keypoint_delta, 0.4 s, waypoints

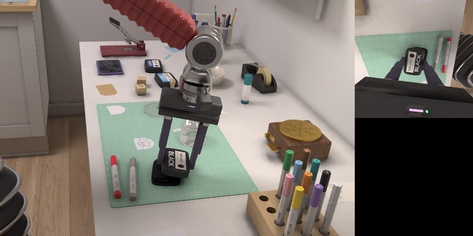R 28 536 797, -15 99 -1, -99 -15 -1, 62. Camera 577, 3 47 88, 100 -6 0

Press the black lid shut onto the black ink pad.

R496512500471499500494492500
